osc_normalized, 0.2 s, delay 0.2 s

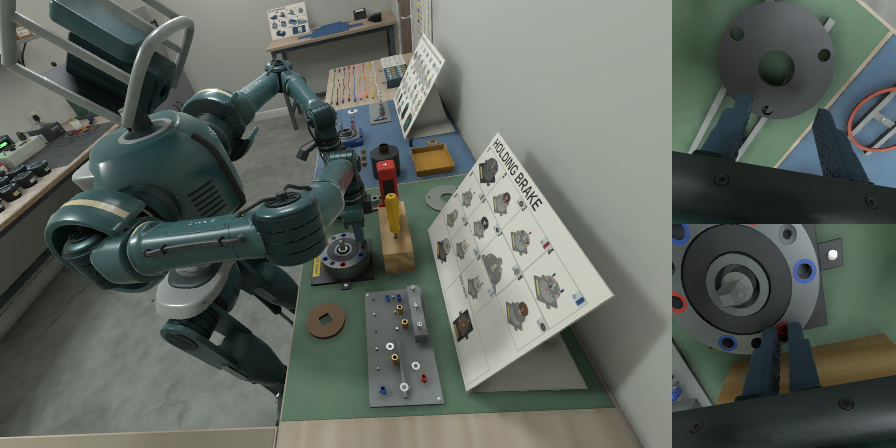R 380 74 66, 1 0 -100, -12 99 0, 9. L 296 290 88, 0 0 -100, -44 90 0, 53. Base. Camera 526 -527 637, -24 73 -64, 97 14 -20

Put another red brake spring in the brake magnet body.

[0.000, 0.000, -0.002, 0.000, 0.000, 0.000, 0.57, 0.000, 0.000, 0.000, 0.000, 0.000, 0.000, 0.04, 0.000, 0.000, 0.000]
